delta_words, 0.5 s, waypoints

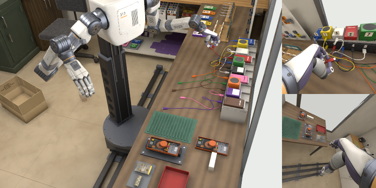R -319 865 1046, 0 100 0, 67 0 -74, 96, tips 15 -12 123, 21 106 124, 4 106 125, -13 107 122, -28 104 102. L 419 1117 1703, 11 94 -33, -96 2 -28, 2, tips 18 -34 106, 18 -58 108, 6 -45 63, -10 -43 56, -22 -41 51. Base. Camera 1237, -4 66 75, 100 6 0

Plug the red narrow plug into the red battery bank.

R right 0t500500500 L right 48 down 16 near 77 ccw 43 close 2t500494497i501506497m500500500r500501501l500500500 B500500500
